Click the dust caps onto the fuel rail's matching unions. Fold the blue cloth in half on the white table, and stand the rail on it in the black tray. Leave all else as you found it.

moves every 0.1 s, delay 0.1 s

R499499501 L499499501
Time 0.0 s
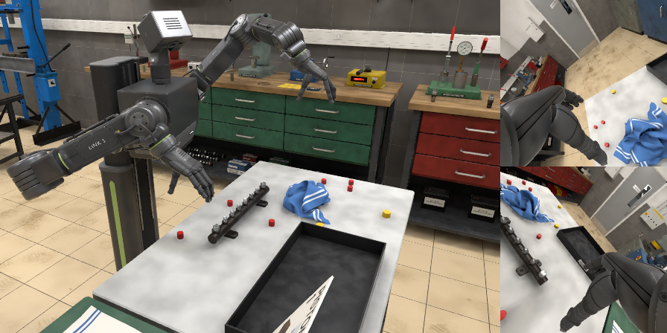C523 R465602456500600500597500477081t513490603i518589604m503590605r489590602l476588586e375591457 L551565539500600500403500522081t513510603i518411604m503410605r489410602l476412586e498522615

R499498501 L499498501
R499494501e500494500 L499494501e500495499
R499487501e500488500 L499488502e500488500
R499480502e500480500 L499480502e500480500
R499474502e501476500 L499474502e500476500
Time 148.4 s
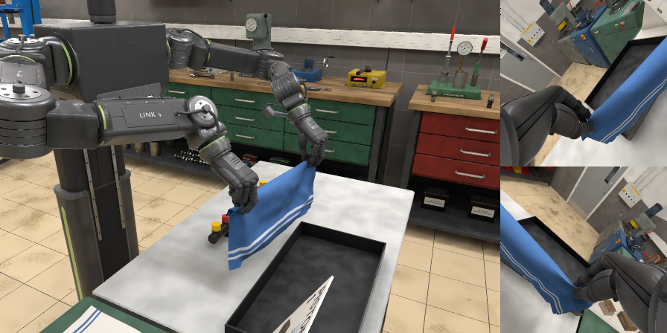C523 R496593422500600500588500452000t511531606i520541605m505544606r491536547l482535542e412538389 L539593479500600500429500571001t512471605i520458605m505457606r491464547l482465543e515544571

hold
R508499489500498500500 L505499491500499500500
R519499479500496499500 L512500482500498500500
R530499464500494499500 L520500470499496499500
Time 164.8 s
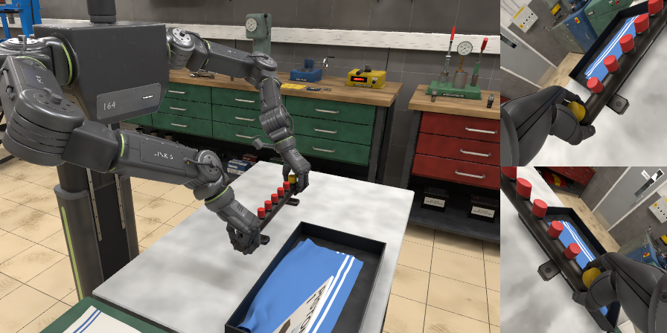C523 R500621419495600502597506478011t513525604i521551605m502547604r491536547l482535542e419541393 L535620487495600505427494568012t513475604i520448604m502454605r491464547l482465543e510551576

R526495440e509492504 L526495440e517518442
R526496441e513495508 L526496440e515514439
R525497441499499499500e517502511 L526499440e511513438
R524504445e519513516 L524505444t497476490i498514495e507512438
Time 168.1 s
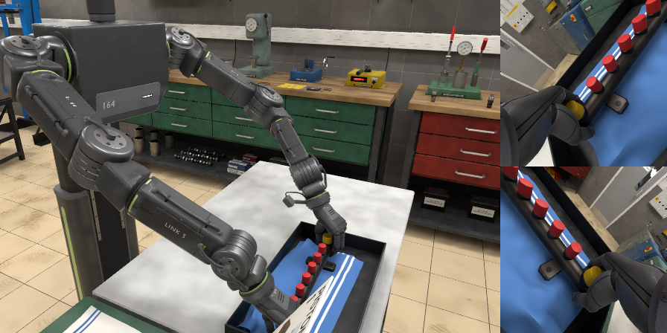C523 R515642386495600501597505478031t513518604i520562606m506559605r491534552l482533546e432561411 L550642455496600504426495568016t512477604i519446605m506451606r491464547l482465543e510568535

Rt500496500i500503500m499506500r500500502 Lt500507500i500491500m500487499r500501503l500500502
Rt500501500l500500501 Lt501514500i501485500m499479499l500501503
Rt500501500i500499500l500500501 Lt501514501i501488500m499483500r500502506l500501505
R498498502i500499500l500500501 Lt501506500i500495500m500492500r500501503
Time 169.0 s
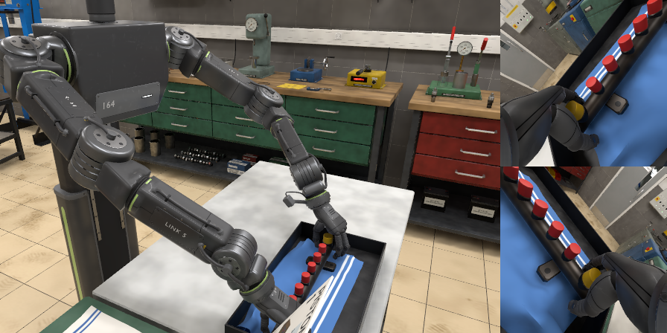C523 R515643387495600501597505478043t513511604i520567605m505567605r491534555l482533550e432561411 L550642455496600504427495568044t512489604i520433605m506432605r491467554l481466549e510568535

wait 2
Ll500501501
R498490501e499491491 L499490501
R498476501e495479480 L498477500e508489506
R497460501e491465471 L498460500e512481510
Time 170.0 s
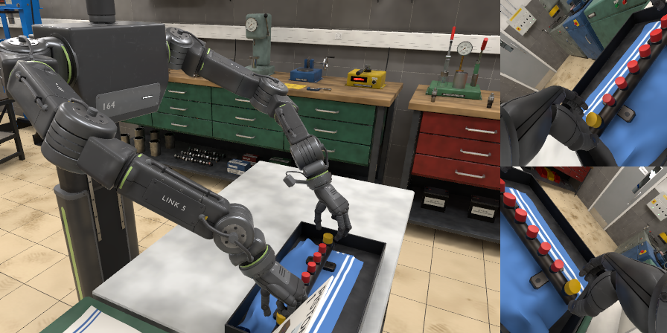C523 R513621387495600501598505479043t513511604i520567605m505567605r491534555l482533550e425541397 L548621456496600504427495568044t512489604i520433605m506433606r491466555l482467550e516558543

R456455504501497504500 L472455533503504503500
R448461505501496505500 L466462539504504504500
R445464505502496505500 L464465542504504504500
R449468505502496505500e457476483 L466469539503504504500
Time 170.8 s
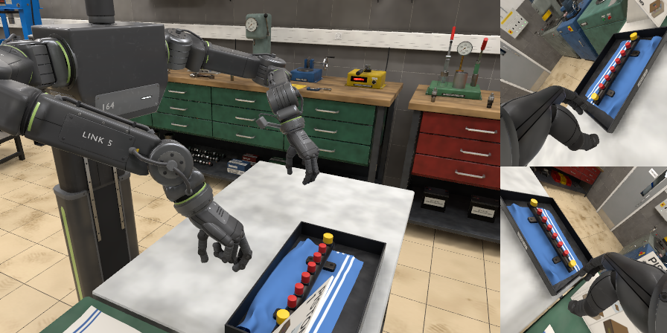C523 R485600390487599502598513487043t513511604i520567605m505567605r491534555l482533550e399523384 L531599478492599510432487573044t512489604i520433605m506433606r491466555l482467550e516546567

hold
hold
hold
hold
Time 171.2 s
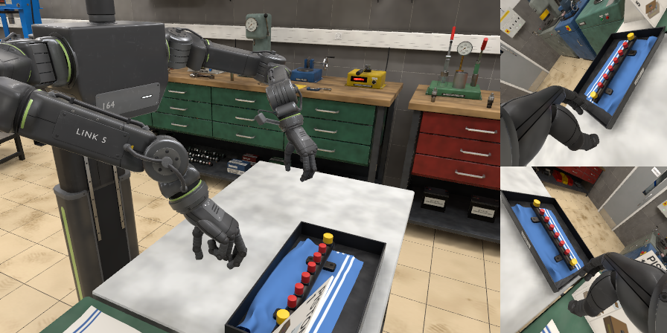C523 R484599389487599502598514487043t513511604i520567605m505567605r491534555l482533550e398522384 L531599478491599510433486573044t512489604i520433605m506433606r491466555l482467550e516546567

hold
R498498501 L498499501
hold
hold
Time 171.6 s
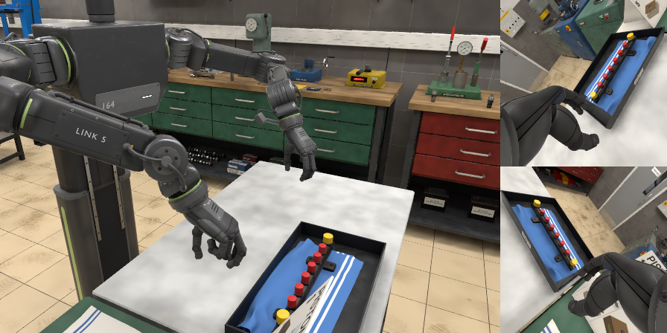C523 R484599390487599502598514487043t513511604i520567605m505567605r491534555l482533550e398522384 L530599479491599510433486573044t512489604i520433605m506433606r491466555l482467550e516546567

R499499501
hold
hold
hold
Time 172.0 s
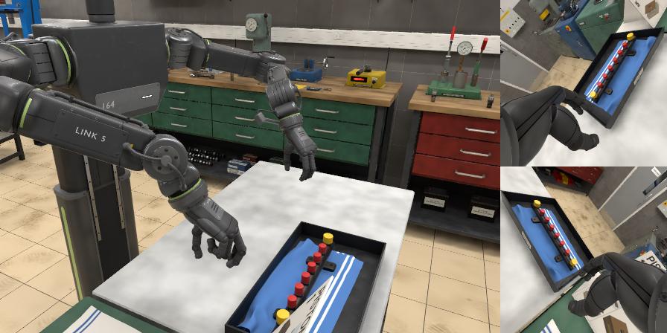C523 R484599390487599502598514487043t513511604i520567605m505567605r491534555l482533550e398522384 L530599479491599510433486573044t512489604i520433605m506433606r491466555l482467550e516546567

hold
hold
hold
hold
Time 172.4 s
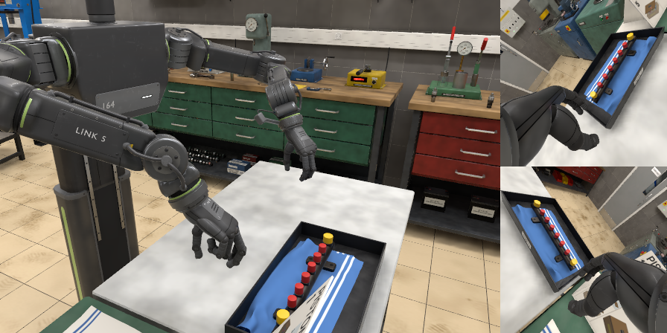C523 R484599390487599502598514487043t513511604i520567605m505567605r491534555l482533550e398522384 L530599479491599510433486573044t512489604i520433605m506433606r491466555l482467550e516546567

done
